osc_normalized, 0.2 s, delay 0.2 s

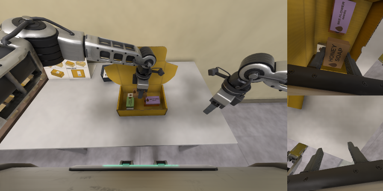R 324 -300 162, 0 0 -100, 64 -77 0, 66. L 435 19 121, -1 14 -99, -100 -3 0, 49. Base. Head 0 54. Camera 113 0 539, 58 0 -81, 0 -100 0

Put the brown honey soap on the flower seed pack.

[0.000, 0.000, 0.000, 0.000, 0.000, 0.000, -0.20, -0.003, -0.137, -0.018, -0.004, -0.004, -0.006, 0.27, 0.000, 0.000, 0.000, 0.000, 0.000]
